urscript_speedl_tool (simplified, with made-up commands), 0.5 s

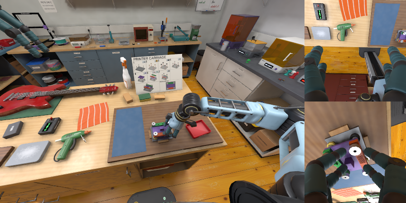R 85 492 276, -29 96 5, -19 0 -98, 31, tips 19 -23 131, 19 24 131, -19 24 131, -19 -24 131. L -372 97 282, 0 100 0, 98 0 17, 112, tips 19 66 131, 19 -66 131, -19 -66 131, -19 66 131. Base. Head -10 45. Camera 1448, 0 71 70, 100 0 0

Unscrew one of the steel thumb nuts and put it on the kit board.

right: speedl(in_tool([0.000, -0.002, 0.001, 0.01, 0.00, 0.05]), a=5)
right: rq_move(210)
right: set_thumb([0.000, 0.013, 0.000])
right: set_index([0.000, -0.011, 0.000])
right: set_middle([0.000, -0.011, 0.000])
right: set_ring([0.000, 0.011, 0.000])
left: speedl(in_tool([0.000, 0.000, 0.000, 0.00, 0.00, 0.00]), a=5)
left: rq_move(0)
left: set_thumb([0.000, 0.000, 0.000])
left: set_index([0.000, 0.000, 0.000])
left: set_middle([0.000, 0.000, 0.000])
left: set_ring([0.000, 0.000, 0.000])
set_base([0.000, 0.000, 0.000])
set_head([0.00, 0.00])
